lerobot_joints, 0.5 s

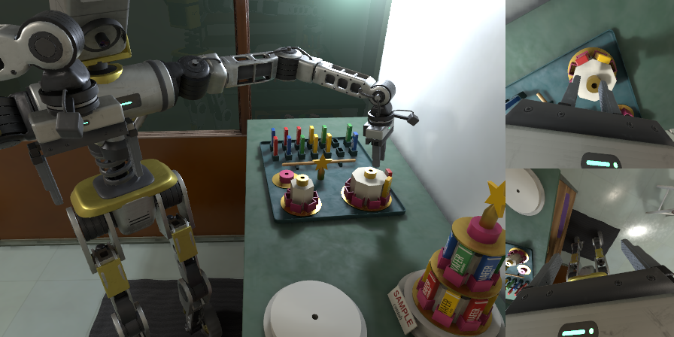R joints 126 32 -96 99 -58 98 -113, 388 -108 1220, 0 0 -100, 0 -100 0, 110. L joints 59 87 -68 65 -88 74 -2, 365 656 960, 12 5 -99, 34 -94 -1, 35. Torso joints 469. Base. Camera 887 -159 1525, -69 47 -55, 57 82 -2
{"right_j1.pos": 126.1, "right_j2.pos": 32.0, "right_j3.pos": -96.2, "right_j4.pos": 98.5, "right_j5.pos": -57.7, "right_j6.pos": 98.4, "right_j7.pos": -112.7, "right_grip.pos": 100, "left_j1.pos": 58.9, "left_j2.pos": 86.6, "left_j3.pos": -67.8, "left_j4.pos": 64.8, "left_j5.pos": -87.8, "left_j6.pos": 73.8, "left_j7.pos": -2.3, "left_grip.pos": 31, "t1.pos": 468.8, "forward.pos": 0.0, "left.pos": 0.0, "turn_left.pos": 0.0}

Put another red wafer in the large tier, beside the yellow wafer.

{"right_j1.pos": 126.1, "right_j2.pos": 31.9, "right_j3.pos": -96.2, "right_j4.pos": 98.5, "right_j5.pos": -57.7, "right_j6.pos": 98.4, "right_j7.pos": -112.7, "right_grip.pos": 100, "left_j1.pos": 51.1, "left_j2.pos": 108.3, "left_j3.pos": -77.3, "left_j4.pos": 82.6, "left_j5.pos": -75.1, "left_j6.pos": 62.9, "left_j7.pos": 6.8, "left_grip.pos": 31, "t1.pos": 468.8, "forward.pos": 0.0, "left.pos": 0.0, "turn_left.pos": 0.0}
